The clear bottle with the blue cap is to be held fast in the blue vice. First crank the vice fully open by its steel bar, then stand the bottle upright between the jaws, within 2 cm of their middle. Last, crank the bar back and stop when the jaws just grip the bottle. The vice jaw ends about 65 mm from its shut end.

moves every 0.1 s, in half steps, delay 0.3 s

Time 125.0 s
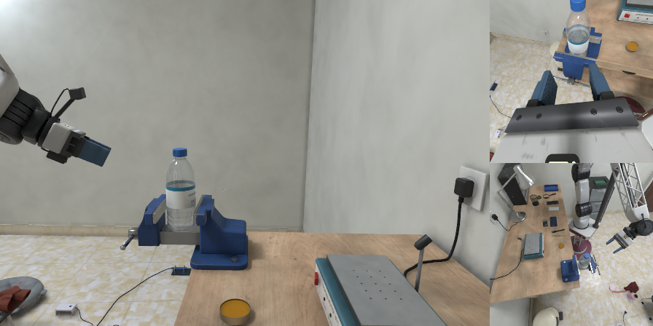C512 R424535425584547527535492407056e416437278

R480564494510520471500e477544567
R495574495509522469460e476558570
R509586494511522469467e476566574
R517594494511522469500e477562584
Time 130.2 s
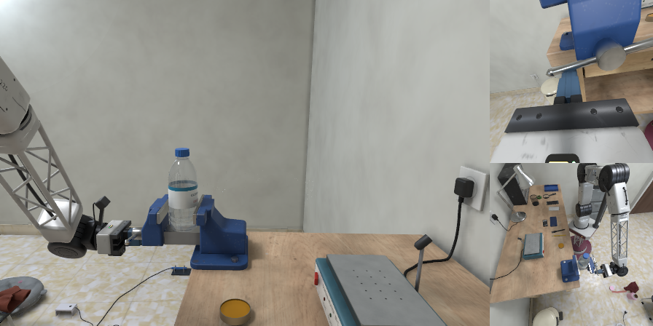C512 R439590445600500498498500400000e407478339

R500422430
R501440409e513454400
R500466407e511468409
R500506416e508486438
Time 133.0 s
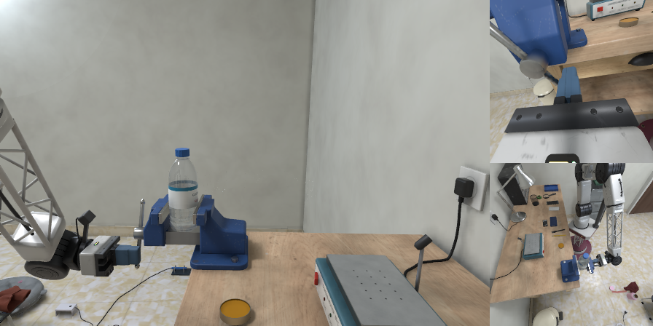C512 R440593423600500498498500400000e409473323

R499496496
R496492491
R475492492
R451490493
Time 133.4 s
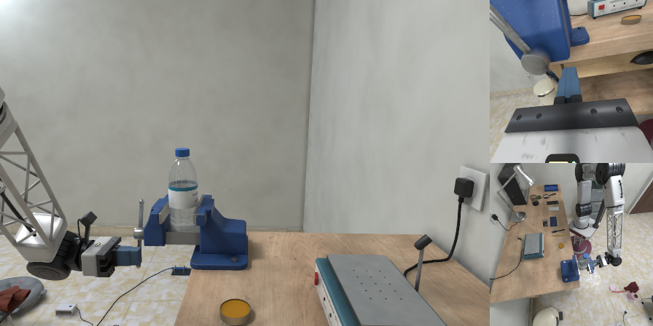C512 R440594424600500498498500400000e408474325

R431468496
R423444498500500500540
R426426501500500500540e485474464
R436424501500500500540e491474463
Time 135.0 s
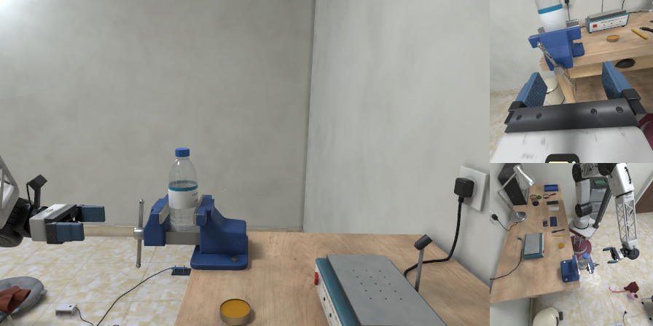C512 R416572422600500499499500400094e403466314

hold
hold
hold
hold
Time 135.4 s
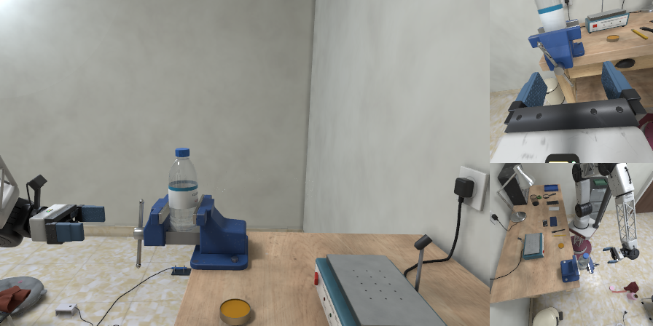C512 R416572422600500499499500400094e403466314

hold
hold
hold
hold
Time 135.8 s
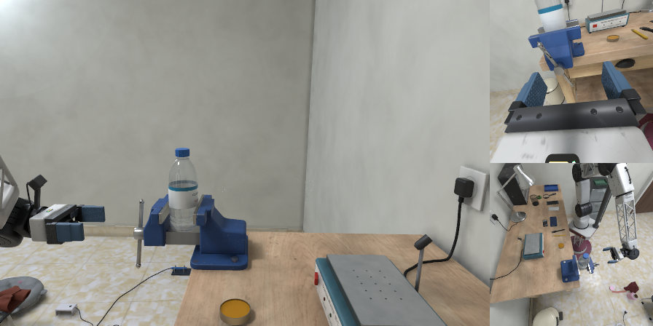C512 R416572422600500499499500400094e403466314

done
